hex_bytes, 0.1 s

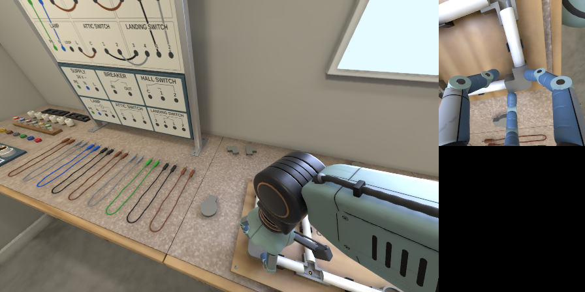R 108 421 123, 5 100 2, -89 5 -46, 46, tips 0 -31 147, 26 16 146, -27 16 146. Base. Camera 483, 0 65 76, 100 0 0

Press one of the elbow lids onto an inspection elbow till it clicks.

802800834800800800ACF800800800800800800800800800800800800
